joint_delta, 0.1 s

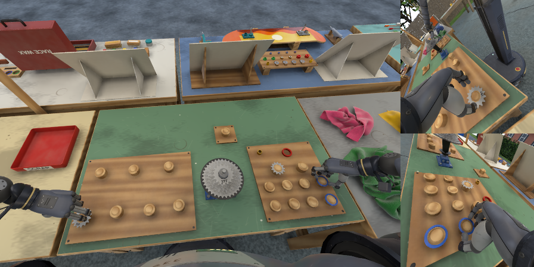R joints 18 71 -58 56 145 -61 -100, 341 -514 13, -18 19 -97, 63 77 3, 24, tips 17 20 107, 17 73 108, 6 45 64, -10 42 57, -22 41 52. L joints -27 65 1 97 -77 74 73, 276 402 68, 0 -4 -100, 16 99 -4, 51, tips 15 -14 124, 24 -80 126, 7 -80 125, -9 -40 66, -21 -39 59. Torso joints 848. Base. Head -5 55. Camera 122 -6 720, 57 -5 -82, -8 -100 0

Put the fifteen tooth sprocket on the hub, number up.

R495521504529503506512485t500503499i500495498m500500502r500500501l501500500 L499500500500500500500500t500500500i500500499m500500499r500500500l499500500 B500500500
